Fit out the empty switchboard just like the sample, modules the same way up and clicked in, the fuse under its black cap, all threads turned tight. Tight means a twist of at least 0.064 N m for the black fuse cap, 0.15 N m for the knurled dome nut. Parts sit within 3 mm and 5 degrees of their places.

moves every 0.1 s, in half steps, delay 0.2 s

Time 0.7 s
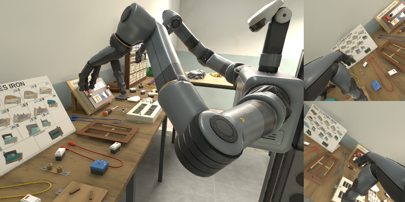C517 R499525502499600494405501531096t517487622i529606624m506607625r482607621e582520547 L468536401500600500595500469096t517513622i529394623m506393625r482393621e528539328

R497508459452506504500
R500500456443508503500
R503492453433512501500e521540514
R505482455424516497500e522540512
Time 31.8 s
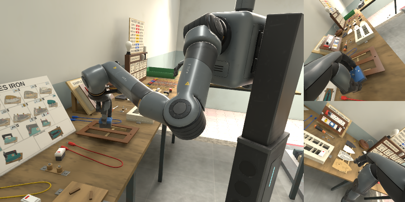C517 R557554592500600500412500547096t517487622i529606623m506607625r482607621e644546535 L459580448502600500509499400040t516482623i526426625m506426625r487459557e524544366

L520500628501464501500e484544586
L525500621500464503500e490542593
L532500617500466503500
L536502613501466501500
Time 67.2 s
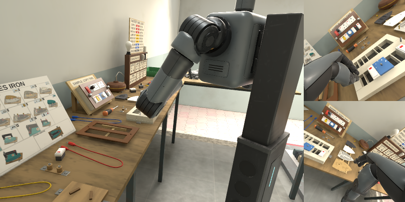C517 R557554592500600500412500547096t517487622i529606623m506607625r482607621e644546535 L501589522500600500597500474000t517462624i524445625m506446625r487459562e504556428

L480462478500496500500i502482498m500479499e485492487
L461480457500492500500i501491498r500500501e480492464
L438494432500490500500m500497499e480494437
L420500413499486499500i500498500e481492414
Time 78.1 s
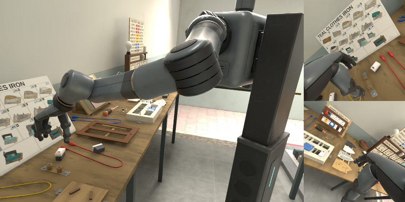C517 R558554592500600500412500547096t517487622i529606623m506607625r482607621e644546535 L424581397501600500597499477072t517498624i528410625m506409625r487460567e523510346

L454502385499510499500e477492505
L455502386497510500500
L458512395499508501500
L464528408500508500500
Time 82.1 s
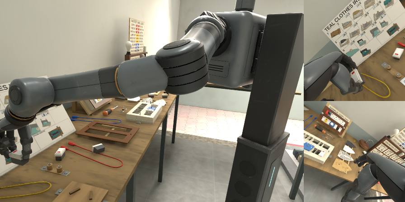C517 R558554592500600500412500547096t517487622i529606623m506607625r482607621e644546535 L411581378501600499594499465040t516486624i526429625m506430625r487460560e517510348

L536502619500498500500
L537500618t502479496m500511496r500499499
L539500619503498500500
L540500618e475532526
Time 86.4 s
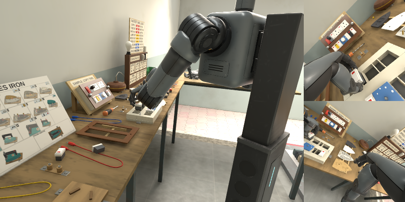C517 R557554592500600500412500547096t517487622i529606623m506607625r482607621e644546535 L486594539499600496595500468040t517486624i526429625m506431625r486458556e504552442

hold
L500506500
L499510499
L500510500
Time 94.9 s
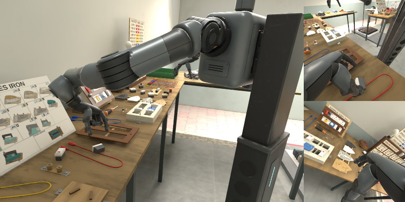C517 R557554592500600500412500547096t517487622i529606623m506607625r482607621e644546535 L451592438535585460444485419041t517493624i527414625m506456575r487460567e480519383

hold
hold
L499504499
L497508497
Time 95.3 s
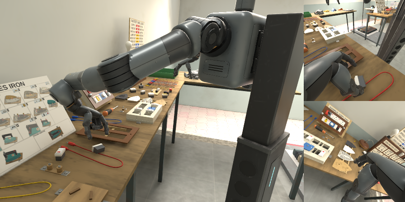C517 R557554592500600500412500547096t517487622i529606623m506607625r482607621e644546535 L451595438534585459443484419041t517493624i527414625m506456575r487460567e480522385

L497514494
L496520493
L497522494
L497522497
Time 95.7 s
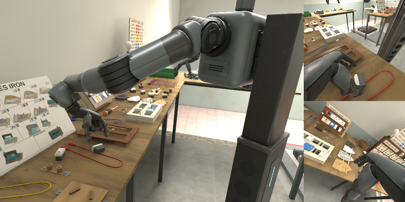C517 R557554592500600500412500547096t517487622i529606623m506607625r482607621e644546535 L450598437534585459443484419041t517493624i527414625m506456575r487460567e480522386

L499526499
L500530500
L500530500501500501500
L500530500
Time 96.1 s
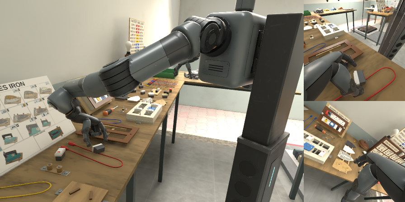C517 R557554592500600500412500547096t517487622i529606623m506607625r482607621e644546535 L450603436534585459443484419041t517493624i527414625m506456575r487460567e480525388

L500522500
L500514500
hold
L500502500500500500500
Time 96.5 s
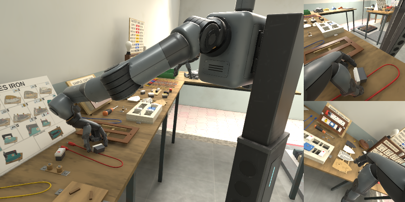C517 R557554592500600500412500547096t517487622i529606623m506607625r482607621e644546535 L450609437534585460443485419041t517493624i527414625m506456575r487460567e481528390

Li500501500
hold
Lt500498500i500502499
Lt500496500i500504500
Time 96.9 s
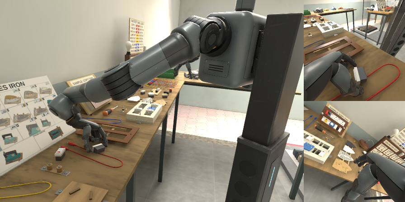C517 R558554592500600500412500547096t517487622i529606623m506607625r482607621e644546535 L450609437534585460443485419041t517493623i527415625m506456575r487460567e481528391

Li499505500
Lt500497500i499505500
Lt500497500
Lt500497500i500505500
Li500505500
Lt500497500i500505500
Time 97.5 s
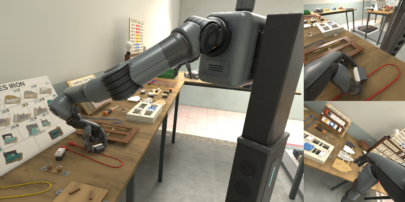C517 R558554592500600500412500547096t517487622i529606623m506607625r482607621e644546535 L450609437534585460443485419035t517489623i527419625m506456575r487460567e481529391

Lt500497500i500505500
Lt500496500i500505500
Lt500496500i500505500
Lt500500501i500501500
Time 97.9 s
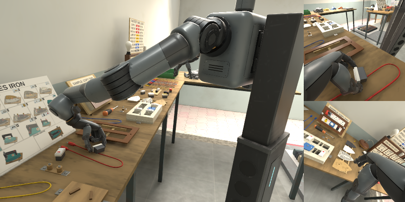C517 R557554592500600500412500547096t517487622i529606623m506607625r482607621e644546535 L450609437534585460443485419029t517486623i526425625m506456575r487460567e481529391

Lt500493499i499507498m500500498r500500498
Lt501485498i499514497m500500497r500500497
Lt502479496i499519495
L500494500t502481496m500500497r500500497
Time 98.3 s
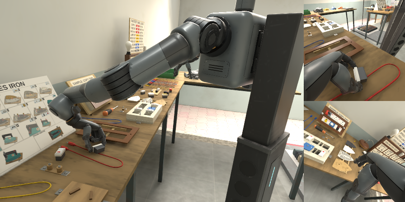C517 R557554592500600500412500547096t517487622i529606623m506607625r482607621e644546535 L450609437534585460443485419027t517485624i526427625m506456575r487460567e481528391

L500484500t503479496i498520495m500500497r500500497
L500472500m500500497r500500497
L501462499t504480496m500500497r500500497
L501456499m500500497r500500497
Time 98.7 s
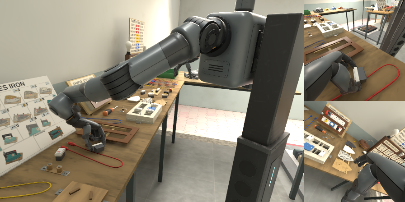C517 R557554592500600500412500547096t517487622i529606623m506607625r482607621e644546535 L450608437534585460443485419024t515482623i526428625m506456571r487460563e481528390

L500456500
L503466500501500501500t505480496m500500497r500499497
L506476500505500506500
L511484498515502516500e512466454
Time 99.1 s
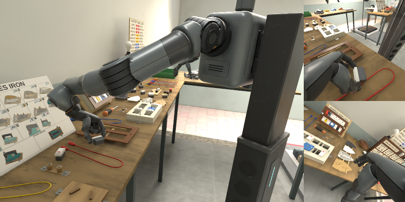C517 R558554592500600500412500547096t517487622i529606623m506607625r482607621e644546535 L450599436534585460443484419024t515482623i526428625m506456568r487460559e480523386

L521490497524504527500m500499498r500499499e527458432
L533492494535504535500
L540492493542504543500
L543492496545506546500
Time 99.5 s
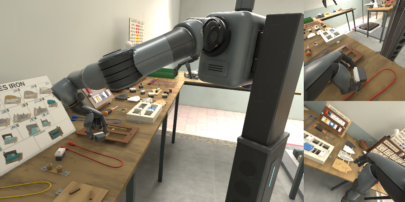C517 R557554592500600500412500547096t517487622i529606623m506607625r482607621e644546535 L452595437522592469444486418024t516482623i526428625m506456565r487459557e484517376

L541494497546506544500
L540496496546504544500
L540498493548504546500
L540498493548506546500
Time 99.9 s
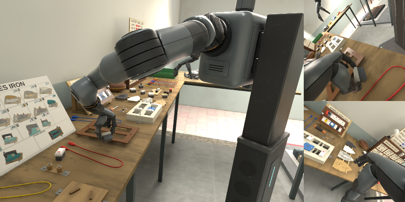C517 R558554592500600500412500547096t517487622i529606623m506607625r482607621e644546535 L460594437489599502444495417025t516482623i526428625m506455564r487458557e499506357

L539498492548506546500
L536500494545504543500
L531502498541504539500
L523506501531504528500
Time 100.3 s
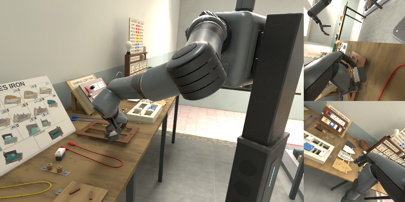C517 R558554592500600500412500547096t517487622i529606623m506607625r482607621e644546535 L467592437457582537441505419025t516482623i526428625m506455564r487458557e528513346

L514512501519502518500
L507524502510502507500e518522513
L503534500
L500536500
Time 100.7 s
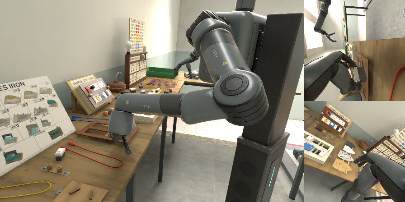C517 R558554592500600500412500547096t517487622i529606623m506607625r482607621e644546535 L472592438441560555438510422025t516482623i526428625m506455564r487458557e550525350

L500534500
L501526499
L500516500
L500508500
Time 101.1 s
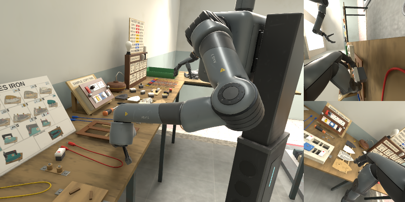C517 R557554592500600500412500547096t517487622i529606623m506607625r482607621e644546535 L472600438441558556438511423025t516482623i526428625m506455564r487458557e549529352

hold
hold
L500500500
L500502503503502503500
L500506503506504503500
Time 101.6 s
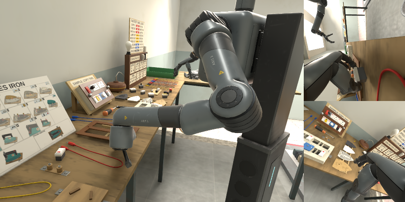C517 R557554592500600500412500547096t517487622i529606623m506607625r482607621e644546535 L472602438441559556438511423025t516482623i526428625m506455564r487458557e549531353

L498510504508506503500
L500512506510508505500
L498510507510508502500
L498506504507504502500
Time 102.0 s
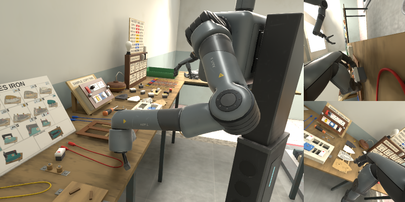C517 R558554592500600500412500547096t517487622i529606623m506607625r482607621e644546535 L472603439442555560435513425025t516482623i526428625m506455564r487458557e549534355

L500504503504502502500
Lt505480496m500500499r500499499
hold
hold
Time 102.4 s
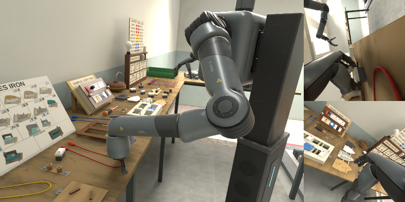C517 R557554592500600500412500547096t517487622i529606623m506607625r482607621e644546535 L472605440443550565432516428025t516482623i526428625m506455564r487458557e549537358

Lt502490499i499510498
Lt499500500i500501500m500500501r500501501
Lt500501500i500499500
Lt500501500i500498500
